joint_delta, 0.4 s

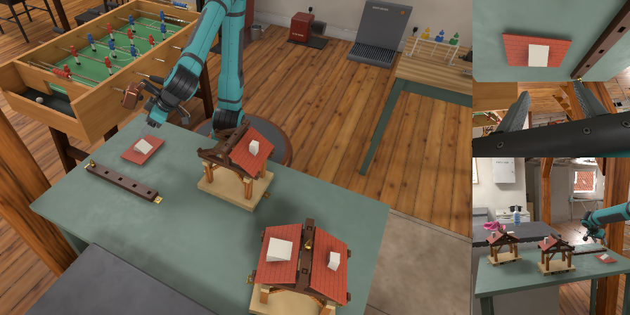R joints -29 -16 123 -42 68 91, 527 102 132, 44 -46 -77, 73 68 0, 68. Camera 879 903 825, -49 -50 -71, -72 70 0

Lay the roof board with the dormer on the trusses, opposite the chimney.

R520557506477576683500
